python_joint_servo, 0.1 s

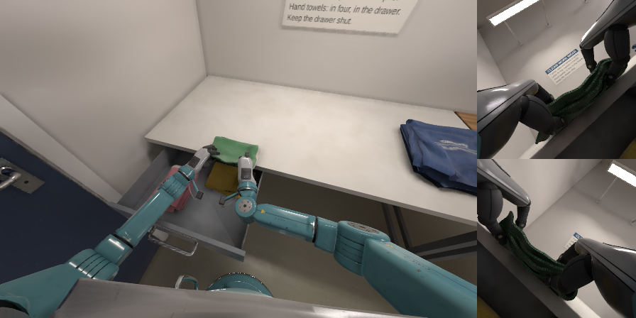R joints 43 8 -84 78 -58 -71 103, 560 21 845, 81 3 -58, 58 2 81, 4, tips 16 32 125, 22 51 126, 4 52 126. L joints 17 21 -24 83 -20 14 43, 587 141 844, 73 -40 -55, -48 26 -84, 5, tips 15 -32 125, 21 -51 126, 4 -52 127. Torso joints 299. Base. Head 5 50. Camera 147 7 1350, 64 6 -77, 9 -100 0
right.servo_j([0.759, 0.138, -1.458, 1.366, -1.012, -1.245, 1.801])
right.gripper.move(0.004)
right.move_thumb(0.016, 0.032, 0.125)
right.move_index(0.022, 0.051, 0.126)
right.move_middle(0.004, 0.052, 0.126)
left.servo_j([0.293, 0.373, -0.414, 1.448, -0.345, 0.242, 0.749])
left.gripper.move(0.005)
left.move_thumb(0.015, -0.032, 0.125)
left.move_index(0.021, -0.051, 0.126)
left.move_middle(0.004, -0.052, 0.127)
torso.move(0.299)
base.move(0.000, 0.000, 0.000)
head.move(0.088, 0.874)

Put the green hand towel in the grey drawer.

right.servo_j([0.759, 0.138, -1.458, 1.363, -1.010, -1.243, 1.801])
right.gripper.move(0.000)
right.move_thumb(0.020, 0.071, 0.105)
right.move_index(0.017, 0.023, 0.111)
right.move_middle(0.005, 0.037, 0.118)
left.servo_j([0.294, 0.374, -0.415, 1.445, -0.344, 0.243, 0.751])
left.gripper.move(0.000)
left.move_thumb(0.020, -0.073, 0.105)
left.move_index(0.018, -0.025, 0.112)
left.move_middle(0.005, -0.036, 0.118)
